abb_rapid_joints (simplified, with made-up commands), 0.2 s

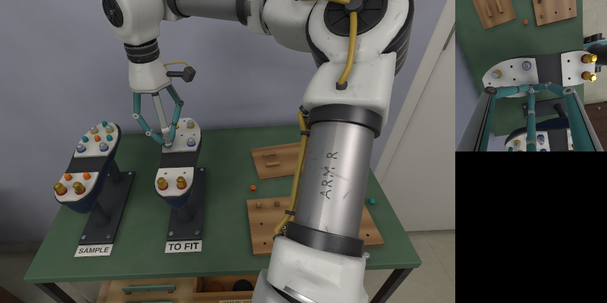R joints 151 22 -117 84 -51 87 92, 593 -17 177, 0 0 -100, -76 65 0, 10, tips 0 -11 199, 10 6 199, -9 6 199. Torso joints 127. Base. Camera 87 -177 590, 74 3 -67, -2 -100 -6
MoveAbsJ [151.3,21.7,-117.2,83.7,-50.6,87.4,91.6], v10, fine, tool0;
g_MoveTo 9.6;
Set_thumb [0.0,-11.0,198.7];
Set_index [10.3,6.2,198.9];
Set_middle [-8.7,6.1,199.3];
Set_torso [126.5];
Set_base [0.0,0.0,0.0];

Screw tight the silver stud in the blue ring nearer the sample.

MoveAbsJ [153.0,21.2,-119.6,83.6,-48.7,86.2,126.4], v50, fine, tool0;
g_MoveTo 21.1;
Set_thumb [0.0,10.5,190.0];
Set_index [-15.5,-10.4,185.9];
Set_middle [18.6,-11.8,184.6];
